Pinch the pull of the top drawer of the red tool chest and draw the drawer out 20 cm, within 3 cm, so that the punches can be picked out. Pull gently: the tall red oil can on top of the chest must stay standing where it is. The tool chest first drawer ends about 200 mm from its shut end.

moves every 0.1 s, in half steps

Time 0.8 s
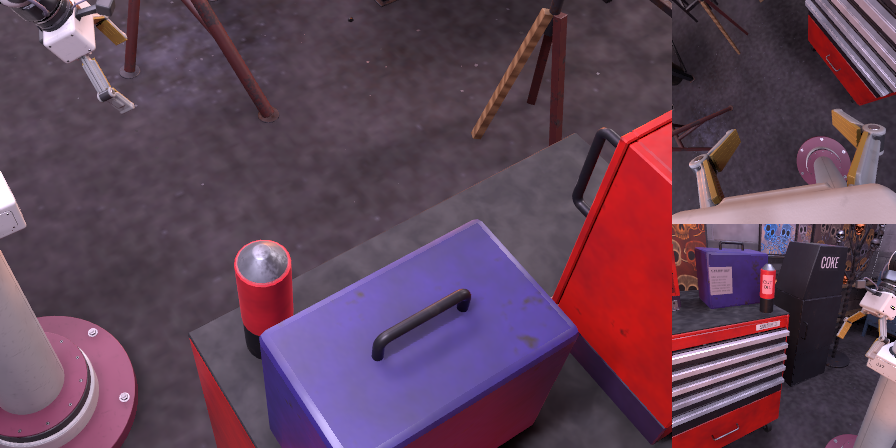C555 R418769518543588518517512402144

R646528490525542484500
R642534483527542481500
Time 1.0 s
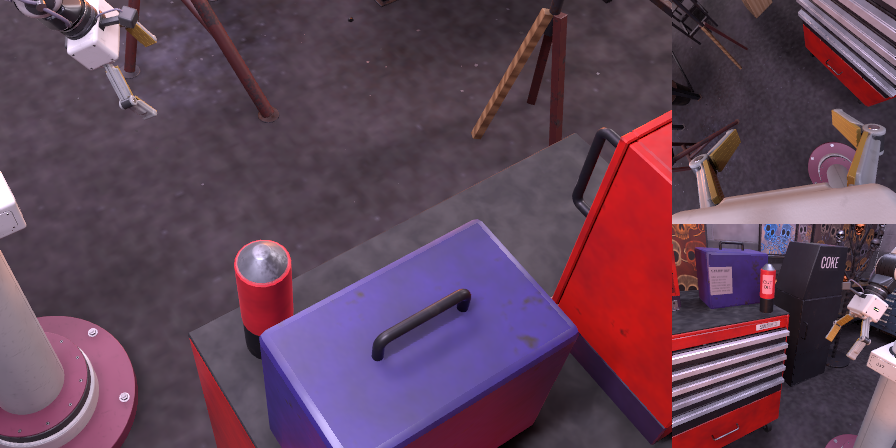C555 R429771518548586519507518402144

R636536482526542478500
R627538477524542477500
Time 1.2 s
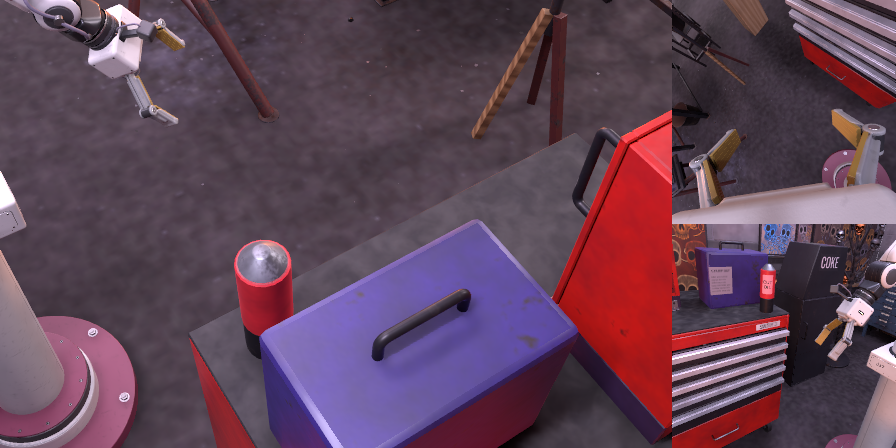C555 R439774517554582520497525403144

R619536472524544474500
R613536469524544474500
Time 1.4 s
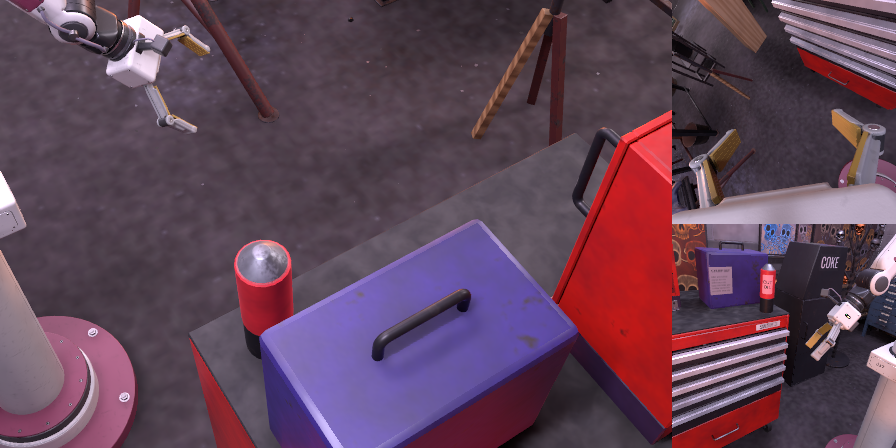C555 R449777515561577518488532406144

R606538466522544473500
R603538468519544474500
